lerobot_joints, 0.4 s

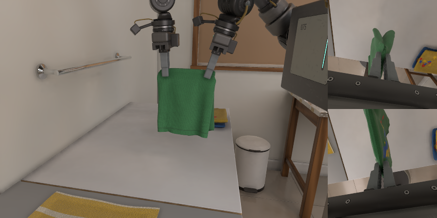R joints 132 -1 -101 123 -70 17 39, 405 -22 280, 29 -7 -95, -11 -99 4, 7. L joints 122 -9 -114 70 -72 43 -17, 535 -37 281, -6 -4 -100, -12 -99 5, 8. Torso joints 651. Camera 471 714 384, 9 -95 -29, -100 -9 1
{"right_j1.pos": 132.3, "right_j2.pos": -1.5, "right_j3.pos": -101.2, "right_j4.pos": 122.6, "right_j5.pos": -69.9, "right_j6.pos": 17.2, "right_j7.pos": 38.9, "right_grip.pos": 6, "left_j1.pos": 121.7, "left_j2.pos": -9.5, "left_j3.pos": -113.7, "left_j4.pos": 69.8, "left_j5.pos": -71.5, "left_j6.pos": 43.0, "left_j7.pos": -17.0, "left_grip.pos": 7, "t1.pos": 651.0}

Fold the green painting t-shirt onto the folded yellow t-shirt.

{"right_j1.pos": 132.9, "right_j2.pos": -1.2, "right_j3.pos": -100.9, "right_j4.pos": 121.8, "right_j5.pos": -70.2, "right_j6.pos": 18.8, "right_j7.pos": 37.9, "right_grip.pos": 4, "left_j1.pos": 123.2, "left_j2.pos": -9.9, "left_j3.pos": -115.6, "left_j4.pos": 69.9, "left_j5.pos": -69.5, "left_j6.pos": 45.1, "left_j7.pos": -16.2, "left_grip.pos": 4, "t1.pos": 651.8}
